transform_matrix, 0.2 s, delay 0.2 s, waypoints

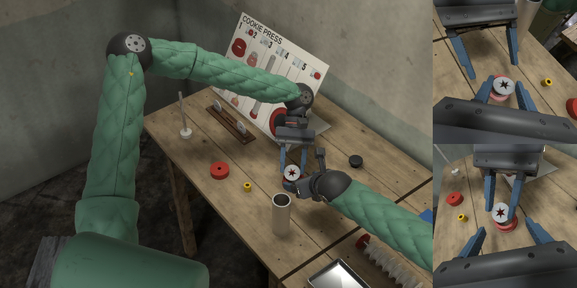R 678 321 59, 15 75 -64, 98 -20 0, 84. L 684 369 61, -48 -50 -72, -72 70 0, 46. Base. Camera 34 -368 1117, 35 63 -69, 84 -54 -7
right matrix: 0.126 0.980 0.153 0.678 0.632 -0.198 0.749 0.321 0.764 0.003 -0.645 0.059; gripper: 0.084
left matrix: -0.501 -0.718 -0.483 0.684 -0.519 0.696 -0.497 0.369 0.693 0.002 -0.721 0.061; gripper: 0.046
base: 0.000 0.000 0.000

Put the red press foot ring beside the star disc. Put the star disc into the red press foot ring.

right matrix: 0.125 0.980 0.153 0.677 0.632 -0.198 0.749 0.318 0.765 0.003 -0.644 0.060
left matrix: -0.500 -0.723 -0.477 0.684 -0.517 0.691 -0.505 0.363 0.695 -0.006 -0.719 0.059; gripper: 0.042
base: 0.000 -0.001 0.000
